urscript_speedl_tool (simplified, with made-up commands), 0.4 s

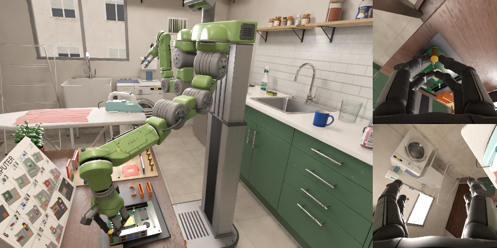R -262 126 1723, -45 62 65, -55 39 -74, 126, tips 18 -74 147, 18 74 147, -18 74 147, -18 -74 147. L -207 555 555, 7 98 17, -91 0 41, 12, tips 19 13 146, 18 -15 147, -18 -6 144, -18 6 144. Base. Camera 1381, 1 34 94, 100 -4 0

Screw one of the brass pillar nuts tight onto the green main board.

right: speedl(in_tool([0.000, -0.001, 0.001, 0.00, 0.00, 0.00]), a=5)
right: rq_move(0)
right: set_thumb([0.000, 0.000, 0.000])
right: set_index([0.000, 0.000, 0.000])
right: set_middle([0.000, 0.000, 0.000])
right: set_ring([0.000, 0.000, 0.000])
left: speedl(in_tool([0.014, -0.029, -0.004, 0.38, -0.01, 2.05]), a=5)
left: rq_move(255)
left: set_thumb([0.000, 0.000, 0.000])
left: set_index([0.000, 0.000, 0.000])
left: set_middle([0.000, 0.000, 0.000])
left: set_ring([0.000, 0.000, 0.000])
set_base([0.000, 0.000, 0.000])
